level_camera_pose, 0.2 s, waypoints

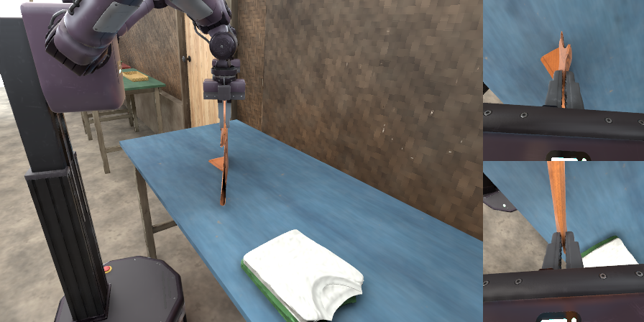R -45 272 820, 0 100 0, 100 0 3, 6. L -60 272 1261, 0 100 0, 100 0 4, 4. Base. Camera 568, 0 43 90, 100 -1 0
R489568455500600500600500503006 L485568565500600500600500504004 B500500500

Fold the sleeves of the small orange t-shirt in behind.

R497576455499600500600501504007 L493576565500600500600500505000
